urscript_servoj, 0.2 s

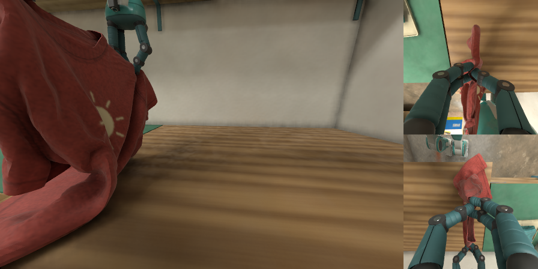R joints 153 -3 -63 55 112 -103 -8, 287 264 264, 0 -1 -100, -25 97 -1, 0, tips 0 -2 141, 12 6 144, -12 -1 142. L joints 123 88 -69 103 -69 105 -36, 475 299 221, 0 0 -100, 12 -99 0, 0, tips 0 9 144, 12 -3 146, -12 -3 146. Torso joints 370. Base. Head 17 14. Camera 183 28 143, 92 29 -25, 30 -95 0
servoj([2.6758, -0.0473, -1.0959, 0.9613, 1.9525, -1.8046, -0.1364]) # right
rq_move(255) # right
set_thumb([0.000, -0.002, 0.141]) # right
set_index([0.012, 0.006, 0.144]) # right
set_middle([-0.012, -0.001, 0.142]) # right
servoj([2.1397, 1.5281, -1.1990, 1.8057, -1.2114, 1.8263, -0.6229]) # left
rq_move(255) # left
set_thumb([0.000, 0.009, 0.144]) # left
set_index([0.012, -0.003, 0.146]) # left
set_middle([-0.012, -0.003, 0.146]) # left
set_torso([0.370])
set_base([0.000, 0.000, 0.0000])
set_head([0.3054, 0.2475])

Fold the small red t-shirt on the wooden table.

servoj([2.6824, -0.0596, -1.0912, 0.9507, 1.9520, -1.8047, -0.1433]) # right
set_thumb([0.000, 0.013, 0.131]) # right
set_index([0.012, -0.010, 0.137]) # right
set_middle([-0.012, -0.009, 0.137]) # right
servoj([2.1351, 1.5467, -1.1965, 1.8132, -1.2008, 1.8308, -0.6212]) # left
set_thumb([0.000, -0.016, 0.130]) # left
set_index([0.012, 0.017, 0.135]) # left
set_middle([-0.012, 0.018, 0.135]) # left
set_base([0.002, -0.001, -0.0086])
